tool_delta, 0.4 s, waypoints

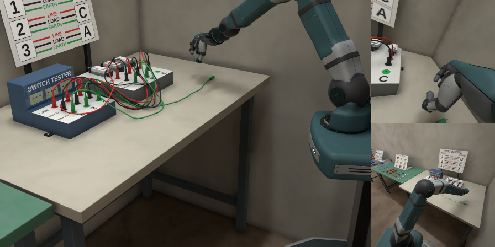R 27 572 1813, -39 91 11, -32 -25 92, 19, tips 17 23 106, 17 70 108, 6 43 74. Base. Camera 667, 0 43 90, 100 1 0

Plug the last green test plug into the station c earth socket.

R437483502519464467501t500500500i500500500m500500500 B500500500
